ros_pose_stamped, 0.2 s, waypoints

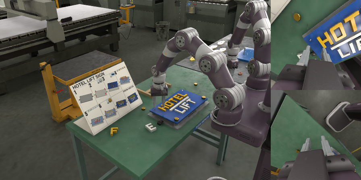R 287 -363 136, 1 1 -100, -80 60 0, 38. L 471 144 89, -1 0 -100, -71 -70 0, 41. Base. Camera -268 1089 871, 61 -62 -49, -73 -68 -4
right_pose: {position: {x: 0.2871, y: -0.3630, z: 0.1359}, orientation: {x: -0.444, y: 0.896, z: 0.003, w: 0.007}}
right_gripper: {position: 0.0377}
left_pose: {position: {x: 0.4710, y: 0.1437, z: 0.0888}, orientation: {x: 0.922, y: -0.386, z: -0.005, w: 0.001}}
left_gripper: {position: 0.0407}
base: {forward: 0.0000, left: 0.0000, turn_left: 0.000}

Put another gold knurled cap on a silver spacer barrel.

right_pose: {position: {x: 0.2756, y: -0.4072, z: 0.1449}, orientation: {x: -0.452, y: 0.892, z: -0.002, w: -0.002}}
left_pose: {position: {x: 0.5035, y: 0.1416, z: 0.0890}, orientation: {x: 0.986, y: -0.164, z: -0.003, w: -0.002}}
base: {forward: -0.0001, left: 0.0000, turn_left: 0.000}
